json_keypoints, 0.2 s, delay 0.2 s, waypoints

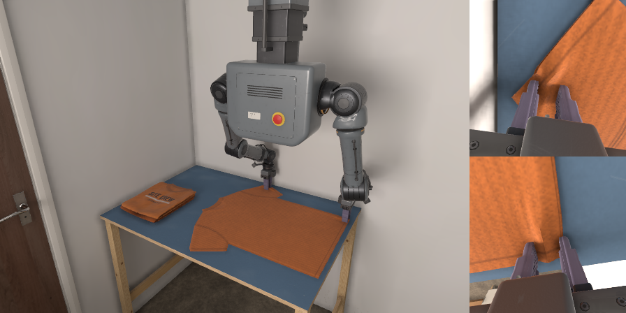R 403 -219 14, 0 0 -100, 100 -1 0, 30. L 505 278 15, 0 0 -100, -100 0 0, 25. Base. Camera -1041 -501 892, 78 51 -37, 54 -84 -1
{"right": {"points": [403.5, -218.7, 134.5, 377.8, -218.5, 14.6, 428.1, -218.7, 14.4]}, "left": {"points": [504.5, 277.9, 134.7, 482.3, 277.8, 14.5, 527.8, 277.7, 14.8]}, "base": [0.0, 0.0, 0.000]}

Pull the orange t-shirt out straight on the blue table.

{"right": {"points": [396.4, -218.9, 132.6, 378.9, -218.7, 12.5, 414.2, -218.9, 12.6]}, "left": {"points": [498.3, 277.5, 132.3, 481.0, 277.3, 12.3, 515.8, 277.5, 12.3]}, "base": [-0.4, 0.0, 0.000]}
